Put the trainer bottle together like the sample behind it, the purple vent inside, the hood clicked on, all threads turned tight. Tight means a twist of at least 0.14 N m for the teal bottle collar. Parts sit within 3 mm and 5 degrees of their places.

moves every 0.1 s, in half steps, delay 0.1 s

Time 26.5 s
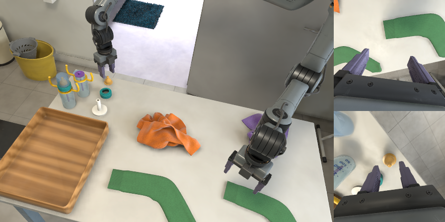C549 R448719490500600500568500574046e478604541 L577690344500600500577500437094e630644417

R500560500
R503560499
R500544500
R497522501
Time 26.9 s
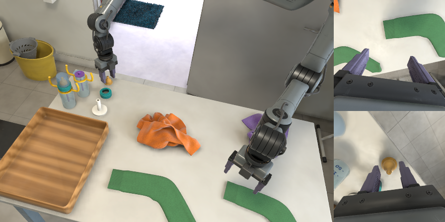C549 R448730490500600500568500574046e481611535 L577689344500600500577500437094e630644417

R500506500
R500500500
R500500500500502500480
R500500500
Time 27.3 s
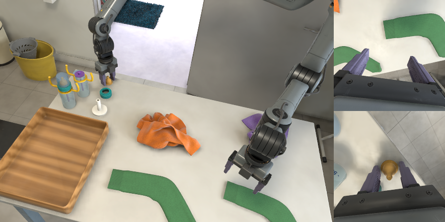C549 R448732491500600500568500573046e481612535 L577690344500600500577500437094e630644417

hold
hold
hold
hold
